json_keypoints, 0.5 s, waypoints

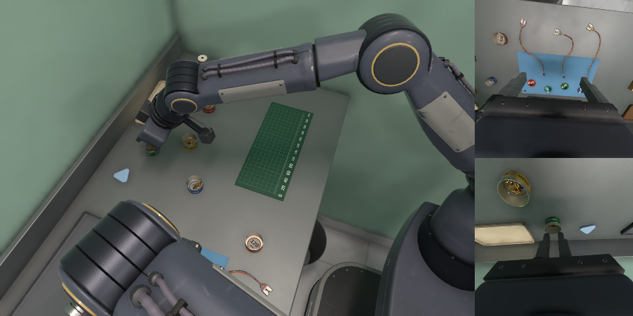R 747 -105 43, 53 5 -85, -9 100 0, 16. L 507 189 153, 0 0 -100, 0 100 0, 110. Camera 402 225 622, 20 -51 -83, -93 -37 0
{"right": {"points": [683.8, -110.8, 144.5, 749.0, -123.0, 42.9, 745.7, -87.3, 42.8]}, "left": {"points": [506.9, 188.8, 273.0, 506.7, 253.9, 153.0, 506.7, 123.9, 152.9]}}

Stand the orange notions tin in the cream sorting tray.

{"right": {"points": [654.6, -99.2, 159.1, 721.3, -131.4, 57.4, 714.3, -55.9, 57.2]}, "left": {"points": [506.9, 188.8, 272.9, 506.8, 253.9, 153.0, 506.8, 123.9, 152.9]}}
